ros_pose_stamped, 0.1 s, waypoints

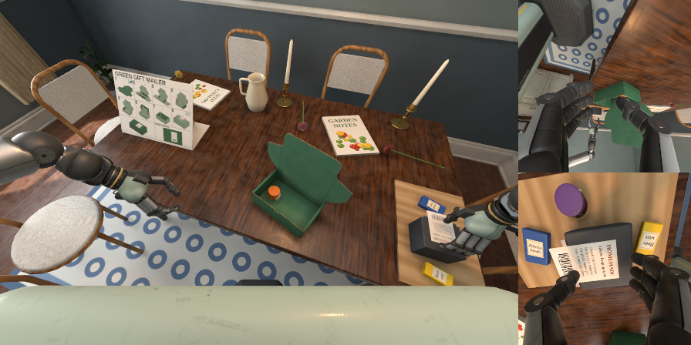R 321 -602 882, 0 0 -100, -92 38 0, 75, tips 0 -47 145, 23 45 146, 0 46 147, -23 46 147. L 400 267 951, -2 -64 -77, 100 -2 -1, 34, tips 0 27 145, 23 -24 146, 0 -25 147, -23 -25 147. Base. Head 0 55. Camera 125 -1 1497, 57 0 -82, 0 -100 0
right_pose: {position: {x: 0.3210, y: -0.6017, z: 0.8822}, orientation: {x: -0.556, y: 0.831, z: 0.002, w: 0.001}}
right_gripper: {position: 0.0755}
right_thumb: {thumb_x: 0.0000, thumb_y: -0.0474, thumb_z: 0.1450}
right_index: {index_x: 0.0230, index_y: 0.0455, index_z: 0.1464}
right_middle: {middle_x: 0.0000, middle_y: 0.0457, middle_z: 0.1469}
right_ring: {ring_x: -0.0230, ring_y: 0.0458, ring_z: 0.1468}
left_pose: {position: {x: 0.4004, y: 0.2670, z: 0.9507}, orientation: {x: 0.671, y: 0.659, z: -0.245, w: 0.235}}
left_gripper: {position: 0.0337}
left_thumb: {thumb_x: 0.0000, thumb_y: 0.0267, thumb_z: 0.1448}
left_index: {index_x: 0.0230, index_y: -0.0245, index_z: 0.1464}
left_middle: {middle_x: 0.0000, middle_y: -0.0247, middle_z: 0.1465}
left_ring: {ring_x: -0.0230, ring_y: -0.0246, ring_z: 0.1467}
base: {forward: 0.0000, left: 0.0000, turn_left: 0.000}
head: {pan: 0.001, tilt: 0.960}

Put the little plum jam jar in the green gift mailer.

right_pose: {position: {x: 0.3233, y: -0.7038, z: 0.8826}, orientation: {x: -0.593, y: 0.805, z: -0.002, w: -0.001}}
right_gripper: {position: 0.0762}
right_thumb: {thumb_x: 0.0000, thumb_y: -0.0479, thumb_z: 0.1450}
right_index: {index_x: 0.0230, index_y: 0.0458, index_z: 0.1464}
right_middle: {middle_x: 0.0000, middle_y: 0.0461, middle_z: 0.1469}
right_ring: {ring_x: -0.0230, ring_y: 0.0461, ring_z: 0.1468}
left_pose: {position: {x: 0.4007, y: 0.2678, z: 0.9506}, orientation: {x: 0.670, y: 0.662, z: -0.242, w: 0.236}}
left_thumb: {thumb_x: 0.0000, thumb_y: 0.0261, thumb_z: 0.1450}
left_index: {index_x: 0.0230, index_y: -0.0248, index_z: 0.1466}
left_middle: {middle_x: 0.0000, middle_y: -0.0248, middle_z: 0.1466}
left_ring: {ring_x: -0.0230, ring_y: -0.0243, ring_z: 0.1468}
base: {forward: 0.0003, left: -0.0005, turn_left: 0.000}
head: {pan: 0.002, tilt: 0.959}
